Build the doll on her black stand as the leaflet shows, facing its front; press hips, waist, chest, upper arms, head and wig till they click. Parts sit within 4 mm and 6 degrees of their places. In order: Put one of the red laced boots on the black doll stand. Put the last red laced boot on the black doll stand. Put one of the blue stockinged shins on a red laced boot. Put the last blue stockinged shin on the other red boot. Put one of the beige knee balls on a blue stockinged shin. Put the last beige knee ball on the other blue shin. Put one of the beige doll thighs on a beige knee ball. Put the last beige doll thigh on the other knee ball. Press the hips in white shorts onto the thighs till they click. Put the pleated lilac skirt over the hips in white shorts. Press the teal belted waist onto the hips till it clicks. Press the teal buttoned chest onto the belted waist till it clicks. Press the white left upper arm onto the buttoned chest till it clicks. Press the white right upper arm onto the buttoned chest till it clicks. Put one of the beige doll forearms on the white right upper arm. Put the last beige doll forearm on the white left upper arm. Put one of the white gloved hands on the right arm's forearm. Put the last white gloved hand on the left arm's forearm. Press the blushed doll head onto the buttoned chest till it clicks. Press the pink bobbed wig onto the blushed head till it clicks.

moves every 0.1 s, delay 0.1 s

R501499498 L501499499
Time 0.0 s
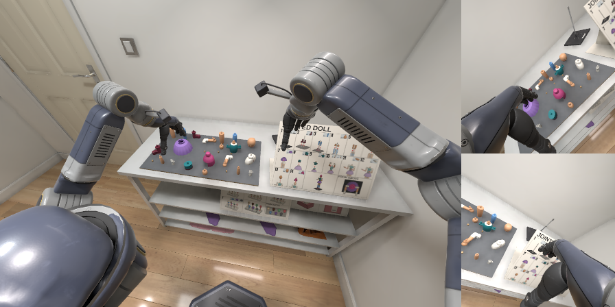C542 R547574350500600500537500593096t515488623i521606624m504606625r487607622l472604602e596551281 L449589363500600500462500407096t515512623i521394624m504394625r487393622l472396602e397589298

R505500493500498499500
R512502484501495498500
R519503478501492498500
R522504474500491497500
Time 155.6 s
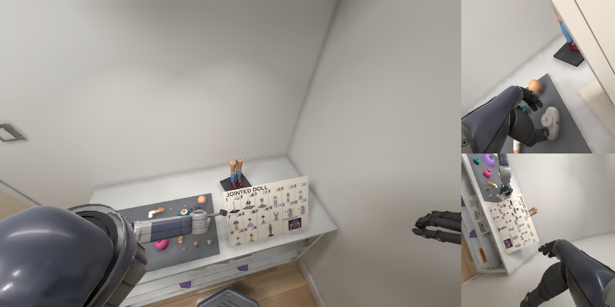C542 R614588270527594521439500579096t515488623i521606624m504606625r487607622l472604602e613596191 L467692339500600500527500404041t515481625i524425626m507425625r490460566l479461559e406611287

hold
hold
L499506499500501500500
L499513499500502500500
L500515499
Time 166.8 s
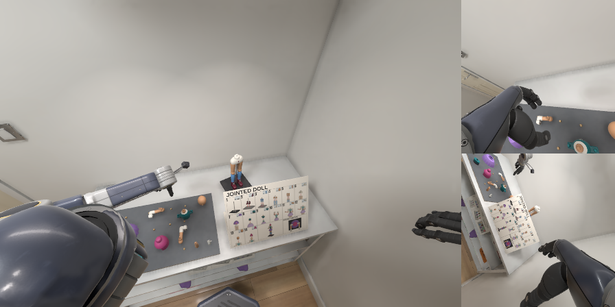C542 R614588270527594521439500579096t515488623i521606624m504606625r487607622l472604602e613596191 L420658354500600501578501437054t515488624i524419625m506418625r490460566l479460560e388587280

L457518476499485500500e495505472
L457518476500485500500e497505474
L458518476500484500500e498505475
L458519475500484500500e497497482
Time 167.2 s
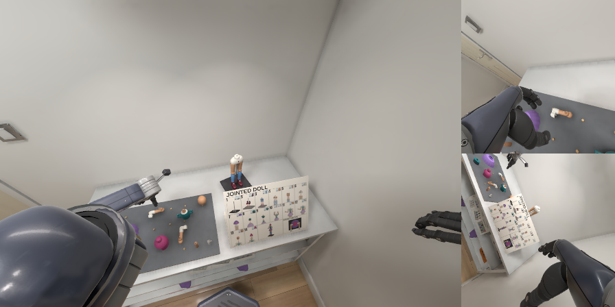C542 R614588270527594521439500579096t515488623i521606624m504606625r487607622l472604602e613596191 L401666344500600500590500457054t515488624i524419625m506418625r490460566l479460560e386589268

L458519476500484500500e496492488
L458520477500483500500e497492494
L459521477500483501500e498495498
L463521479500483501500e500501497
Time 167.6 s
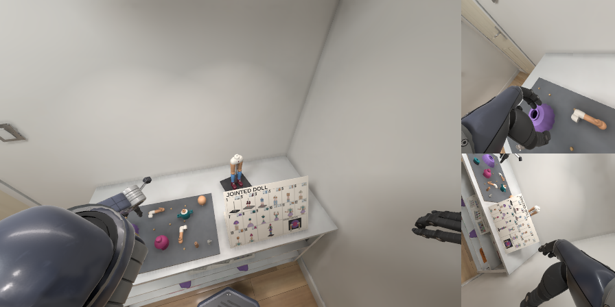C542 R614588271527594521439500579096t515488623i521606624m504606625r487607622l472604602e613596191 L383676334500600500598500482054t515488624i524419625m506418625r490460566l479460560e385586264

L467520481500483500500
L475518485500485500500
L483515489500487500500
L491511494500489500500
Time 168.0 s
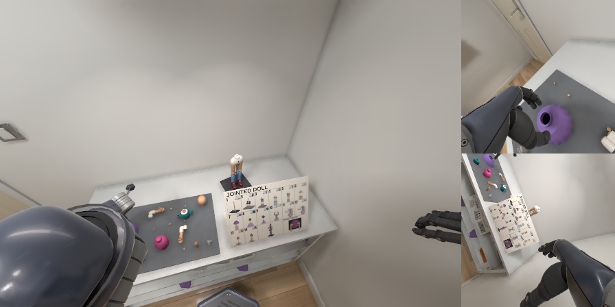C542 R614588271527594521439500579096t515488623i521606624m504606625r487607622l472604602e613596191 L370684327500600500600500506054t515488624i524419625m506418625r490460566l479460560e387591263

L495507496499492500500
L498503498
L500501499500499500500
hold
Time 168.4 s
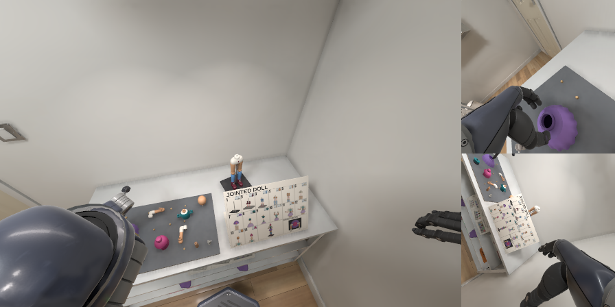C542 R614588271527594521439500579096t515488623i521606624m504606625r487607622l472604602e613596191 L367687326500600500599500515054t515488624i524419625m506418625r490460566l479460560e387593265

hold
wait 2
L500499500
hold
L501499500
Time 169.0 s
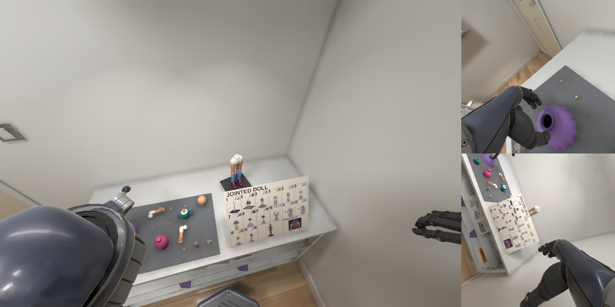C542 R614588271527594521439500579096t515488623i521606624m504606625r487607622l472604602e613596191 L367687326500600500599500516054t515488624i524419625m506418625r490460566l479460560e387593265

hold
hold
hold
L500506499
L500513499
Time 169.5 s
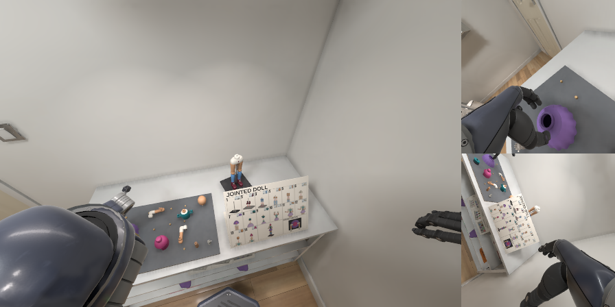C542 R614588271527594521439500579096t515488623i521606624m504606625r487607622l472604602e613596191 L368687326500600500599500516054t515488624i524419625m506418625r490460566l479460560e388594265

L500515499
L499512499e503505505
L500509499e502502504
L500505499
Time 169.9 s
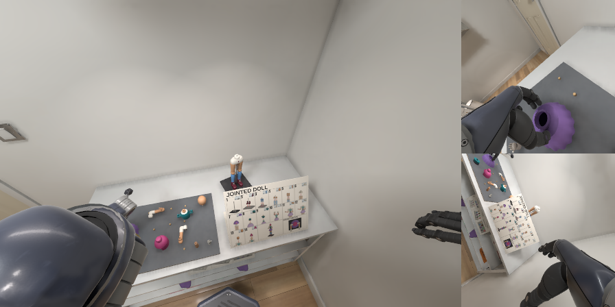C542 R614588271527594521439500579096t515488623i521606624m504606625r487607622l472604602e613596191 L368693326500600500599500516054t515488624i524419625m506418625r490460566l479460560e389596267

L500502499
hold
Lt500496500i500504500m500504500
Lt500495500i500505500m500505500
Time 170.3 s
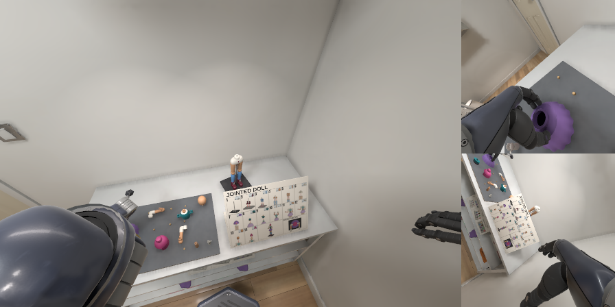C542 R614588271527594521439500579096t515488623i521606624m504606625r487607622l472604602e613596191 L368695326500600500599500516053t515487624i524419625m506419625r490460566l479460560e390597267

Lt500495500i500505500m500505500
Lt500495500i500505500m500505500
L500501499i500505500m500505500
Lt500496500i500504500m500505500
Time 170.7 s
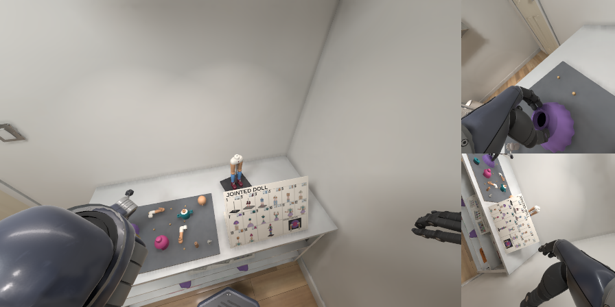C542 R614588271527594521439500579096t515488623i521606624m504606625r487607622l472604602e613596191 L368694326500600500599500516044t515484625i524426625m506423626r490460566l479460560e389597267

Lt500495500i500504500m500505500
Lt500499500i500504500m500506500
Li500504500
Li500504500m500506499
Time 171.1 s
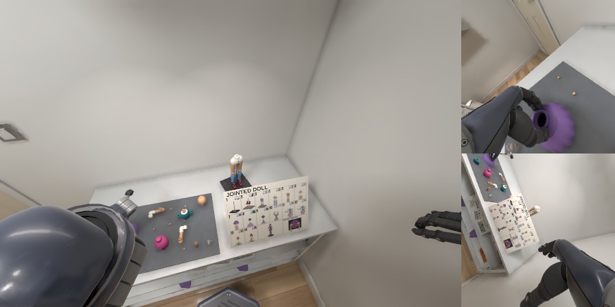C542 R614588271527594521439500579096t515488623i521606624m504606625r487607622l472604602e613596191 L367694326500600500599500516041t515484625i524431625m507425626r490460566l479460560e389597268

Li500504500m500506499
Lt500499500i500505500m500506500
Lm500505500
Li499506500m500505500
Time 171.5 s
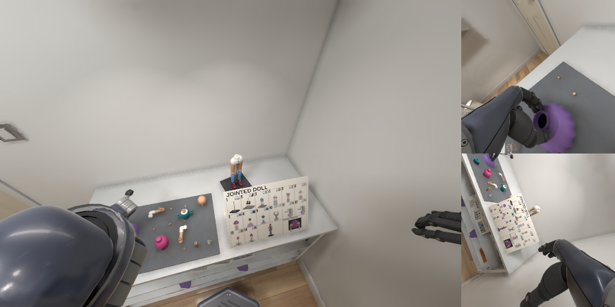C542 R614588271527594521439500579096t515488623i521606624m504606625r487607622l472604602e613596191 L367694326500600500599500516039t515486625i524434626m507430626r490460566l479460560e389597268

Li499506500m500506500
Li499507500
Li500508500m500505500
Li500507499m500506500
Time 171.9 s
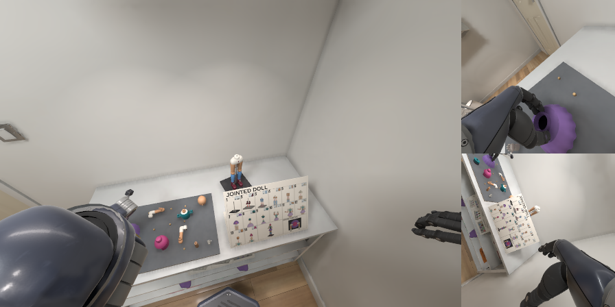C542 R614588271527594521439500579096t515488623i521606624m504606625r487607622l472604602e613596191 L367694326499600500599501516037t515488625i524437627m507435626r490460566l479460560e389597268

Li500503499m500506500
Lm500506499
Li499501499m500506500
hold
Lm499506499
Lt500491499i499504499m499503498r500500499
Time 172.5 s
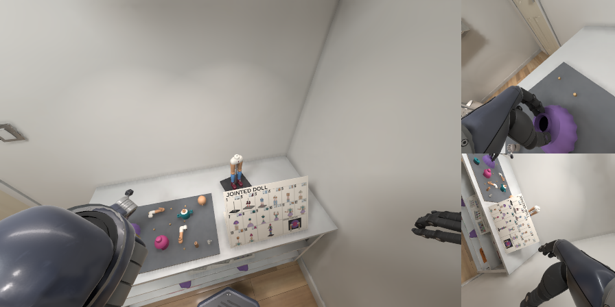C542 R614588271527594521439500579096t515488623i521606624m504606625r487607622l472604602e613596191 L367694326499600500599501516036t515490625i524440626m507439626r490460566l479460560e389597268

Lt501484498i499507498m499506497r500499498l500500498
Lt501477497i499509497m500508497r500500497
L501502499t501476497i499510497m500509497r500500497l500500497
L501498499r500500497
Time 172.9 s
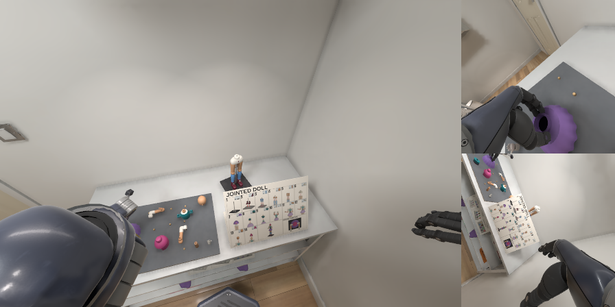C542 R614588271527594521439500579096t515488623i521606624m504606625r487607622l472604602e613596191 L367694326500600500599501516034t515489625i524441626m507439625r490460564l479460557e389597268

L500492499r500500497l501499498
L499484499t501481497i498508497m499508497r500500497l501499498
L499480499t501484498i498507497m499507497r500500497l501499498
L500487499l500500498
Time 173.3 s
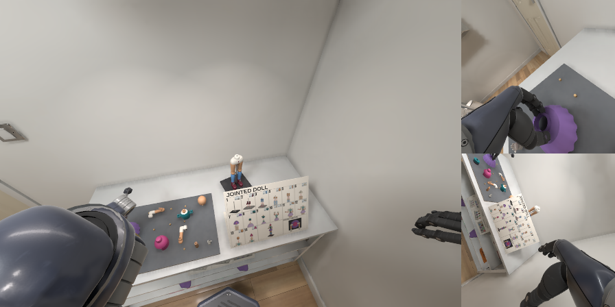C542 R614588270527594521439500579096t515488623i521606624m504606625r487607622l472604602e613596191 L368688326500600500599500515033t514488625i525440626m506439626r490460560l479459555e388594265

Lr500499497l500500498
Ll500500498
hold
Lr500499498l500499498
